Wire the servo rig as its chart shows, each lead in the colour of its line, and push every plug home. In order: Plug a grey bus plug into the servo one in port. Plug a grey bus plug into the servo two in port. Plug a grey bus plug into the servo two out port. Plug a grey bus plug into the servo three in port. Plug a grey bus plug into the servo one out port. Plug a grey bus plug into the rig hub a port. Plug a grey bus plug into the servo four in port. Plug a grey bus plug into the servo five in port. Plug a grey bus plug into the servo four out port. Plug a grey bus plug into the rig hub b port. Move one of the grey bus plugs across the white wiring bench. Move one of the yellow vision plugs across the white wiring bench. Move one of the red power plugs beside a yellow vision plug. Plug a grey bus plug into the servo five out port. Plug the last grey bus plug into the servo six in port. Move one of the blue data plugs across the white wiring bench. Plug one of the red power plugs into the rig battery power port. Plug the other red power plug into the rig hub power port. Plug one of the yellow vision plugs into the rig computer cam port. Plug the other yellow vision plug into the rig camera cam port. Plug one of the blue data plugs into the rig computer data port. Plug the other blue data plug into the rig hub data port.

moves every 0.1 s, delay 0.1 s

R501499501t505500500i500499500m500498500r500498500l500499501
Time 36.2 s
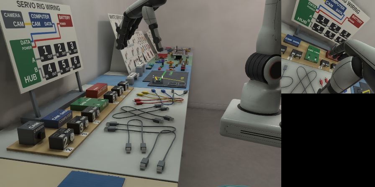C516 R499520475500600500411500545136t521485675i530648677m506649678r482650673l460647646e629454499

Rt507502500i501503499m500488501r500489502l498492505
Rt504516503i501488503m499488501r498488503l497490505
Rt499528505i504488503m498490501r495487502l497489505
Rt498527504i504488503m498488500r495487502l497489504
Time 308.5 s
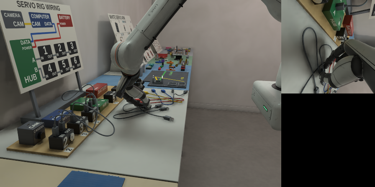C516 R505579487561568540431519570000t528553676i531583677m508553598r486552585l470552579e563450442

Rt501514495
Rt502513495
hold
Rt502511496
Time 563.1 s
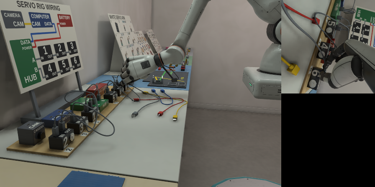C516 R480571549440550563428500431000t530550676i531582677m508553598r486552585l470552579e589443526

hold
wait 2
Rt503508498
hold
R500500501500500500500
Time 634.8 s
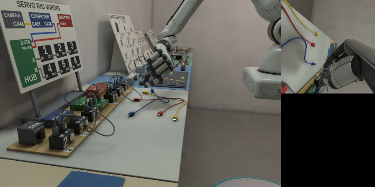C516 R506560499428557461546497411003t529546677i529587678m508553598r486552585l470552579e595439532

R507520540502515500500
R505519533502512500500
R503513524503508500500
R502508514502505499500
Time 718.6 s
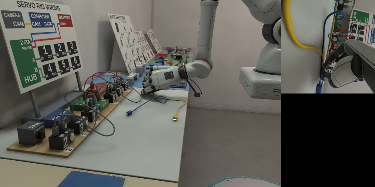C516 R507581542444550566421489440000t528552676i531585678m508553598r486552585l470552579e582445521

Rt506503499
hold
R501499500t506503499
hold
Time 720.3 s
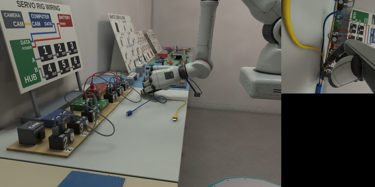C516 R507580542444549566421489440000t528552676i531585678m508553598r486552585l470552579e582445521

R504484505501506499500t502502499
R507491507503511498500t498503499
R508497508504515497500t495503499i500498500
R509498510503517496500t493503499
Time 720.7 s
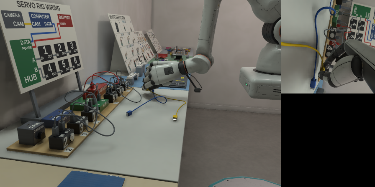C516 R510575545453549574414494450000t532551677i531585678m508553598r486552585l470552579e588440516

R510499511502518496500t494503499i500498499
R509499511501518497500t497502499i500497499
R508499509500516498500
R506500507500513499500
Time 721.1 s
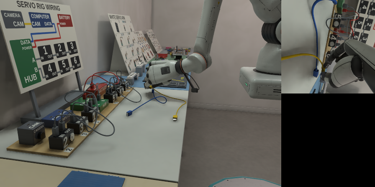C516 R514575550477549584404499474000t526551676i531585678m508553598r486552585l470552579e588439511

R504504504500509499500
R503509502500505499500
R502508501
R501505501
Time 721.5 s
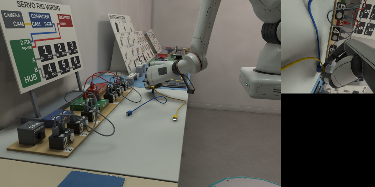C516 R516578552487550586401500485000t526551676i531584678m508553598r486552585l470552579e586442509

hold
hold
R501500500
hold
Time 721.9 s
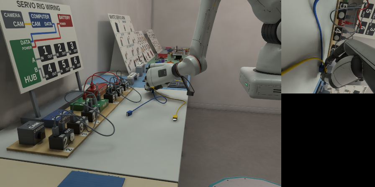C516 R516579552487550586401500485000t525551676i531584678m508553598r486552585l470552579e585442509

Rt501510499i499494499
Rt503521494i499489496
hold
Rt505517494i499487495
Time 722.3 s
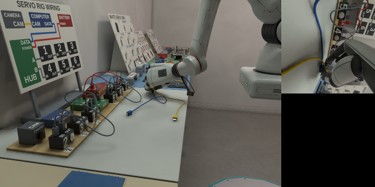C516 R516579552487550586401500485000t525555676i531586679m508553598r486552585l470552579e585443509

Rt506514495i498485495
Rt508513495
Rt508513495
hold
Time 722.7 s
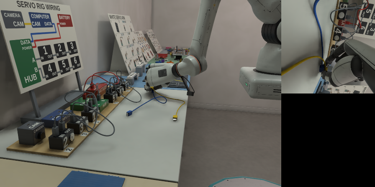C516 R516579552487550586401500485000t527555676i531586679m508553598r486552585l470552579e585443509

hold
hold
R501486501498498501500
R500474502497496502500
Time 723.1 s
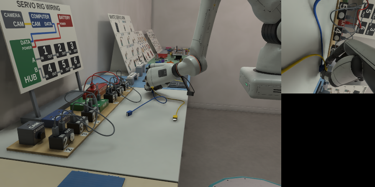C516 R516578552487550585401500484000t529555676i531586679m508553598r486552585l470552579e587440510

R500474503494493504500
R499481504490489506500
R498485505489488506500
R496486506489489505500
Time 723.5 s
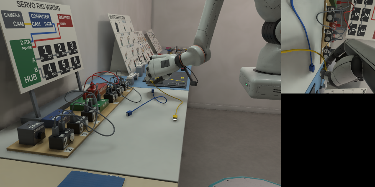C516 R515569553472558577404492472000t530555676i531586679m508553598r486552585l470552579e598432517

R492485506489489505500
R490483507488487505500
R493482506489486503500
R498483505491486501500
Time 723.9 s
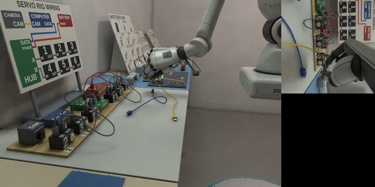C516 R510562554456566560412480457000t530555676i531586679m508553598r486552585l470552579e608427526

R502485503493487500500
R502487502495489499500
R499486501497487497500
R495484502499485495500
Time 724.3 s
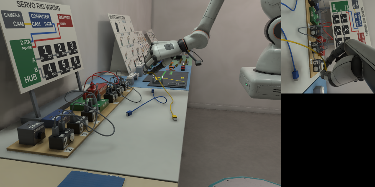C516 R509557554447571546421477443000t530555676i531586679m508553598r486552585l470552579e616424529

R493482503502484494500
R493483502505484493500
R494485501507486493500
R494486501507487494500
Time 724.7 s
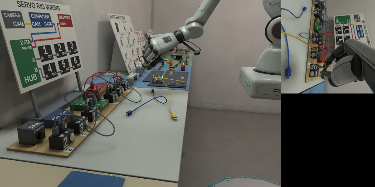C516 R506550554444574537435488425000t530555676i531586679m508553598r486552585l470552579e620422529

R495489500506490495500
R497492501505494496500
R499496500503497498500
hold
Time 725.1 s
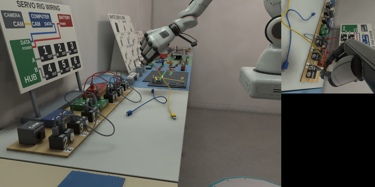C516 R505546554444574536445500416000t530555676i531586679m508553598r486552585l470552579e622422529

hold
hold
B500502500
B500509500
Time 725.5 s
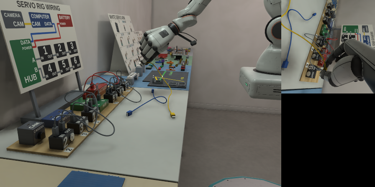C516 R504546554444574536445500416000t530555676i531586679m508553598r486552585l470552579e622422529

B500519500
B500530500
B499539501
B499546501
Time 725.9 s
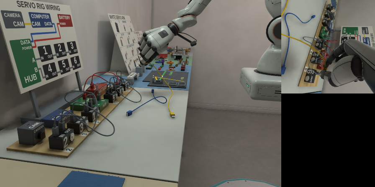C516 R502546544444575536445499416000t530555676i531586679m508553598r486552585l470552579e619422517

B500553501
B500559500
B499563500
B499566501
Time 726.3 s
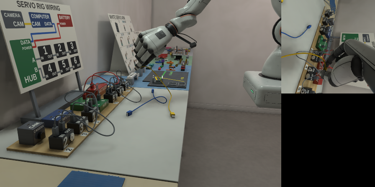C516 R497546520444574536445500416000t530555676i531586679m508553598r486552585l470552579e614422492

B500568501
B500566501
B499564501
B499560501
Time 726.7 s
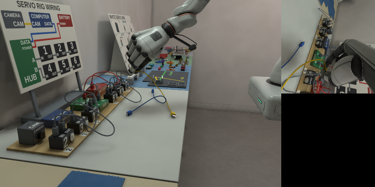C516 R491546490444574536446500416000t530555676i531586679m508553598r486552585l470552579e608422463

B500556501
B500549501
B500542500
B499533500
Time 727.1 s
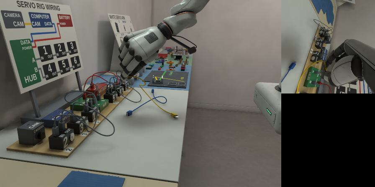C516 R487546467444574536446500416000t530555676i531586679m508553598r486552585l470552579e604422441

B499524500
B500513500
hold
hold
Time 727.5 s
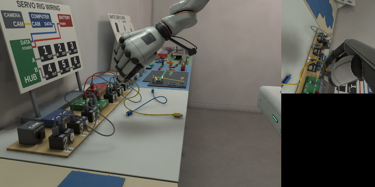C516 R485546458444574536446500416000t530555676i531586679m508553598r486552585l470552579e602422435

hold
hold
hold
hold
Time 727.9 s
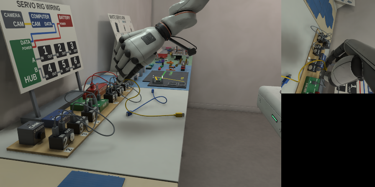C516 R485546459444574536446500416000t530555676i531586679m508553598r486552585l470552579e602422435

hold
hold
hold
hold
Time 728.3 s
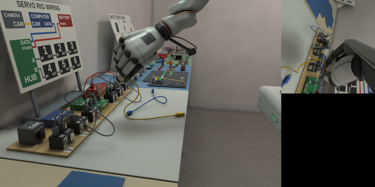C516 R485546459444574536446500416000t530555676i531586679m508553598r486552585l470552579e602422435

hold
hold
R496506508499496499500
R490514516497492498500
R486521523496489496500
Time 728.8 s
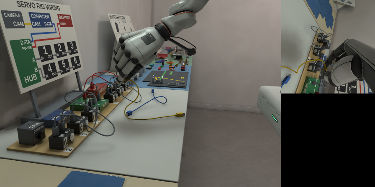C516 R484548461443575533449499414000t530555676i531586679m508553598r486552585l470552579e597424439

R485523526496487495500
R485523525497486495500
R486522523498486495500
R488521519499488495500
